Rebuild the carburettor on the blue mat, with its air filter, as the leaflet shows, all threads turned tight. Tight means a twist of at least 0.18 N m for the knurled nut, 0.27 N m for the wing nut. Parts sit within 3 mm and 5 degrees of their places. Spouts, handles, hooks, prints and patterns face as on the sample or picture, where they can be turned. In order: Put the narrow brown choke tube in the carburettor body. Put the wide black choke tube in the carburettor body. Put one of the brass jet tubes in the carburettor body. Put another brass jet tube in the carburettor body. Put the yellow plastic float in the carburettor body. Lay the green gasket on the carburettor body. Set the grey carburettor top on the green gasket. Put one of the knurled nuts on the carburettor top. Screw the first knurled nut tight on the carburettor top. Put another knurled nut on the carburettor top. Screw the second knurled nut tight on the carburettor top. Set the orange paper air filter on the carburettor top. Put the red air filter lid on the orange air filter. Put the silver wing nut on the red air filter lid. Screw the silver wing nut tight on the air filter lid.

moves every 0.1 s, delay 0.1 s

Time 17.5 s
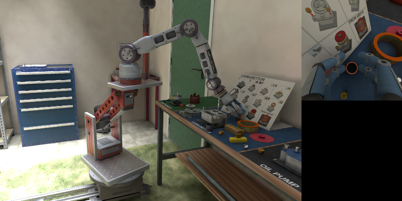C514 R642606587563569465452500412029t518478646i518523646m482523646r482477646e561479619

Rt500516494i500478491m500477491r500523491
Rt500513495i500482493m500476491r500523491
R500499500t500492504i500511505m500499501r500500501
R500494500
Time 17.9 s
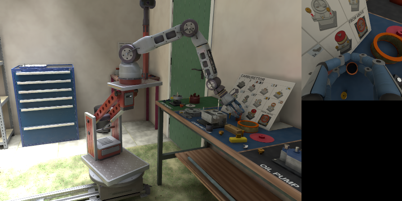C514 R642606587563569465452500412002t518489643i518507641m482522646r482478646e561479619

R500488500t500490504
R500486500r500502500
R500488500m500497500r500503500
R500493500
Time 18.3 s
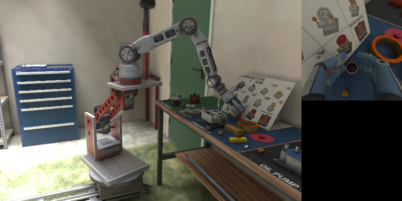C514 R642601587563569465452500412025t518479647i518521647m482523647r482477647e559475619

Rm500496499r500504499
hold
Rr500504499
R497499501m500496499r500504499
R484496504r500505499
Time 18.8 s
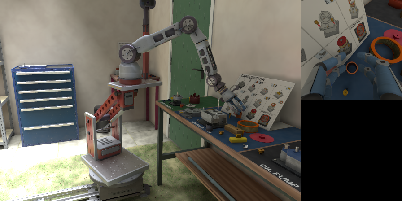C514 R642600587563569465452500412025t518479647i518521647m482523647r482477647e559474619

R469491507500501500500m500495498r500505498
R458485508500504500500
R453481508500507500500r500505498
R452478507500509501500m500494498r500506498
